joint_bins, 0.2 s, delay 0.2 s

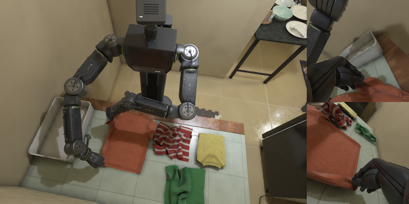R joints 82 30 -99 49 124 -57 -64, 643 -189 916, -2 -6 -100, 33 94 -6, 0, tips 13 39 105, 19 44 106, 3 44 107, -11 38 102, -23 39 92. L joints 69 10 -84 108 50 -56 29, 391 -179 980, 5 -15 -99, -32 93 -16, 0, tips 11 -38 105, 20 -44 106, 3 -41 106, -11 -38 102, -23 -40 92. Torso joints 756. Base. Camera 750 102 1909, -46 -5 -89, -15 99 2

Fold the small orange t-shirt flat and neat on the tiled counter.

130 121 124 126 122 127 136 1 128 128 128 128 128 128 128 128 128 128 128 128 128 128 128 121 146 129 139 126 141 121 1 128 128 128 128 128 128 128 128 128 128 128 128 128 128 128 128 128 128 128
